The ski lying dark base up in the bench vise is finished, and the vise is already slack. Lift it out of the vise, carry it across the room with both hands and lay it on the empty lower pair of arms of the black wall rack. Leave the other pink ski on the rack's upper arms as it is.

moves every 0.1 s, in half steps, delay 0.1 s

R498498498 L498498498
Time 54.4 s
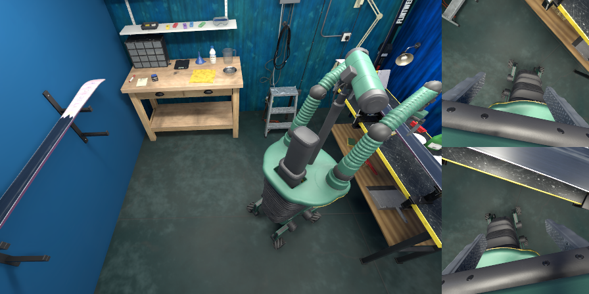C550 R745722457500600500551500414110e685689422 L698720541500600500551500414110e638690509

B500503498
B500510492
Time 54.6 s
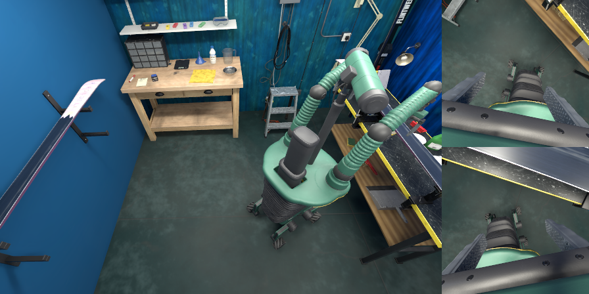C550 R745722457500600500551500414110e685689422 L698720541500600500551500414110e638690509

R496496502 B501520484
L492498508 B502531476
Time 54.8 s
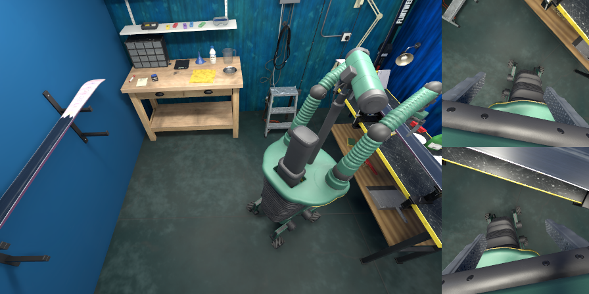C550 R745722456500600500549501413110e684689423 L699720541499600500549501413110e638690510

B502541468
B502548462
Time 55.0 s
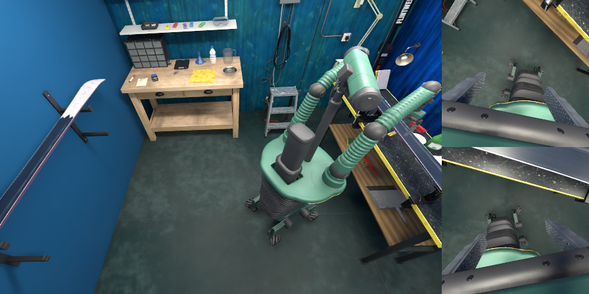C550 R741722458500600500545501411110e680689427 L700720545499600501545501411110e637690516

B503554457
B504559453
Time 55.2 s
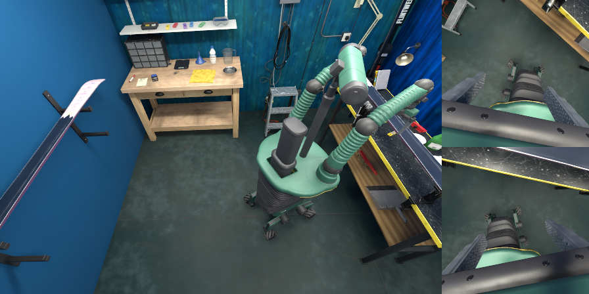C550 R737722462500600500541500409110e674689434 L699720550500600500541500409110e636690525

B505563450
B505565448
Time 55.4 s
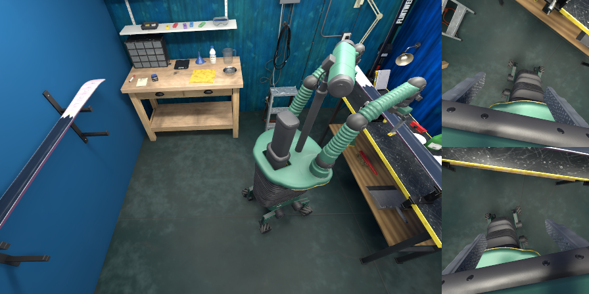C550 R730722467500600500533500406110e667689443 L701720559500600500533500406110e636690536

B505565447
B504564448
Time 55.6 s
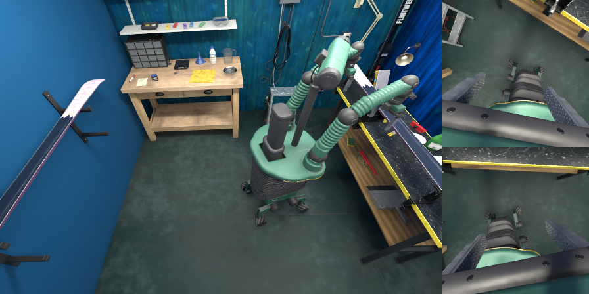C550 R726722471500600500527500404110e659689453 L702720564500600500527500404110e636690549

B504562451
B504558454
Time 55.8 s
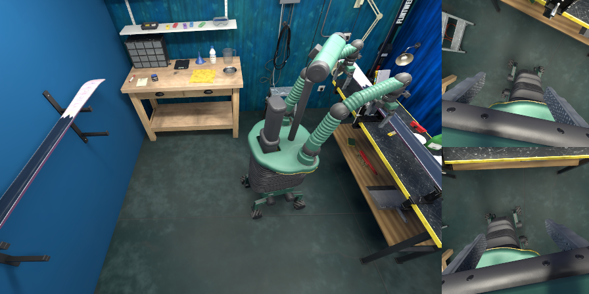C550 R720722478500600500517500401110e653689464 L705720573500600500517500401110e638690561

B504552458
B503545464
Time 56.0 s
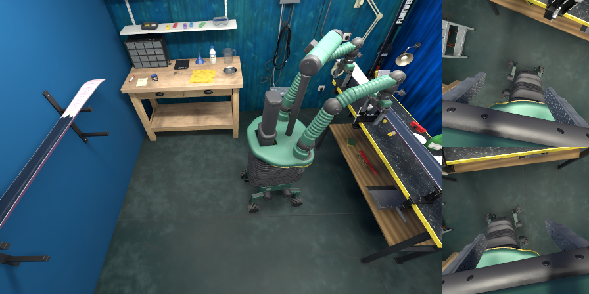C550 R716722484500600500510500401110e648689474 L708720579500600500510500401110e640690572

B502537470
B501528478
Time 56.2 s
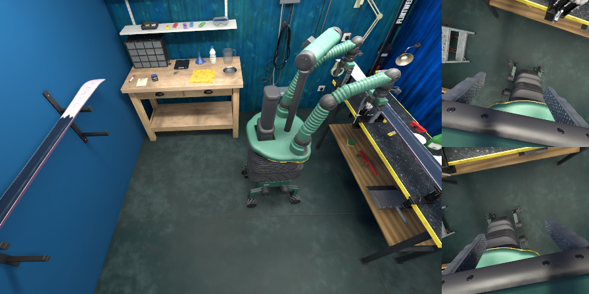C550 R714722488500600500505500400110e645689482 L711720584500600500505500400110e642690581

B500519486
B500508493
